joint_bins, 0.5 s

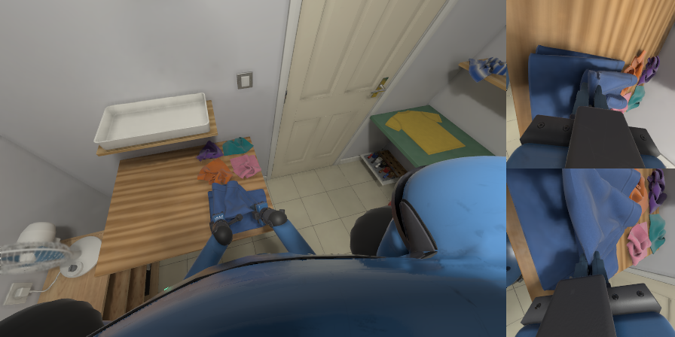R joints -16 -25 106 11 -42 -85, 392 -98 850, 57 29 -76, 80 0 60, 11. L joints -41 -18 102 -32 -63 143, 393 82 850, 60 10 -79, 80 0 60, 12. Torso joints 787. Base. Camera 98 -18 1700, 53 -14 -84, -26 -97 0

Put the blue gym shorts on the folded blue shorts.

119 121 116 120 155 137 20 114 123 116 112 137 156 21 128 128 128 128
